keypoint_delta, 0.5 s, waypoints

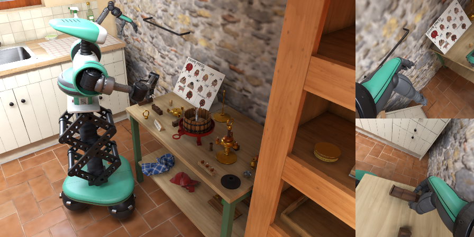R -233 1114 1968, -5 97 -24, -36 21 91, 10, tips 16 30 124, 15 66 125, 7 44 66, -10 41 58, -21 40 53. L -372 697 2250, 0 100 0, -95 0 -31, 96, tips 15 12 123, 21 -106 124, 4 -106 125, -13 -107 122, -28 -104 102. Base. Camera 1889, 0 55 84, 100 1 0

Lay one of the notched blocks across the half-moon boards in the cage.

R536445425483503514497498498t501518495i503481494m500501497r500500499l500501499 L500500500 B500500500
